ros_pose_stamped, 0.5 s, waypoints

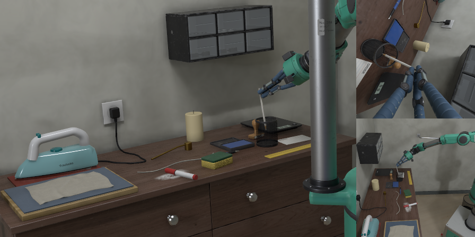R 908 467 196, 28 80 -54, -67 56 49, 8. Camera -1256 156 631, 93 28 -23, 27 -96 -7
pose: {position: {x: 0.9082, y: 0.4665, z: 0.1957}, orientation: {x: -0.266, y: 0.835, z: 0.387, w: 0.288}}
gripper: {position: 0.0081}

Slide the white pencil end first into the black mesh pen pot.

pose: {position: {x: 0.9016, y: 0.4598, z: 0.1503}, orientation: {x: -0.266, y: 0.835, z: 0.386, w: 0.288}}
gripper: {position: 0.0000}
